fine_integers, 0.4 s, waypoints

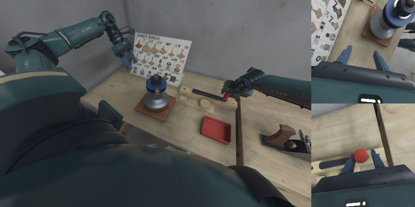R 682 19 94, 56 15 -82, 25 -97 0, 46. L 424 511 203, 19 -39 -90, -89 -45 0, 65. Base. Head 41 49. Camera 89 51 496, 50 43 -75, 65 -76 0
68184,1908,9357,-28985,-3609,-9205,4622,42362,51061,20306,24252,-14985,5499,6453,0,0,0,7100,8498

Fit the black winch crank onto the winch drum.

68184,1879,9374,-28990,-3600,-9206,790,42356,51061,20301,24250,-14985,5498,6453,-1,11,1,7097,8496
